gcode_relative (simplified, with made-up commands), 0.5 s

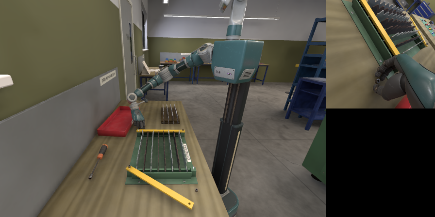R 489 -312 11, 1 -1 -100, -2 100 -1, 15, tips 15 31 124, 24 62 125, 6 61 125, -10 42 57, -22 41 52. Base. Camera 843 574 553, -48 -79 -38, -86 51 2

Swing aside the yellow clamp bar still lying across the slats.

G91 G1 X0.5 Y0.3 Z55.3 A0.0 B0.0 C-0.3 S36.5
M100 (thumb) 0.0 -3.3 0.0
M100 (index) -1.3 3.0 0.1
M100 (middle) 0.0 3.5 0.0
M100 (ring) 1.1 -2.3 4.6
M100 (little) 0.1 -0.5 3.7
